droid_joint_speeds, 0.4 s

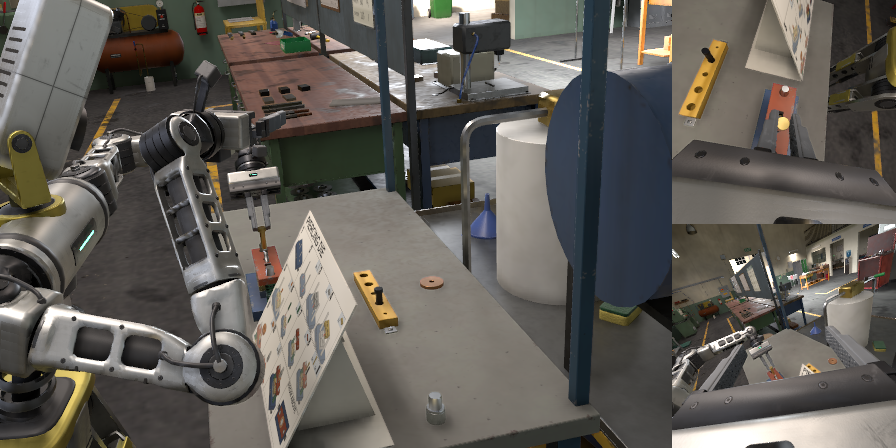R joints 72 11 -34 125 -122 69 30, 362 86 476, 38 92 -7, 92 -38 -4, 110. L joints 97 98 -97 94 -49 87 -88, 335 422 171, 9 -67 -74, -99 -14 0, 16. Torso joints 431. Base. Camera 464 -978 703, 2 93 -37, 99 -6 -9

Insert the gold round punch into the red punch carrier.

[0.00, 0.00, 0.00, 0.00, 0.00, 0.00, 0.00, 0.00, -0.06, 0.00, -0.06, 0.00, 0.01, -0.08, -0.08, 1.00, 0.000, 0.000, 0.000, 0.000]
